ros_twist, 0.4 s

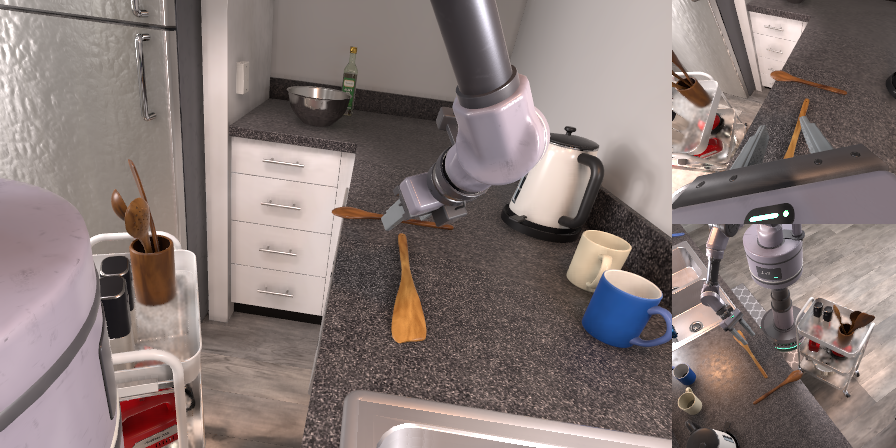R 620 4 1041, 34 64 -69, 94 -28 20, 55. Camera 118 -374 1318, 61 66 -44, 77 -63 12

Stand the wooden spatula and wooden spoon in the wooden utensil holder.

twist: {linear: {x: 0.044, y: -0.020, z: -0.080}, angular: {x: 0.45, y: 0.21, z: -0.89}}
gripper: {position: 0.055}
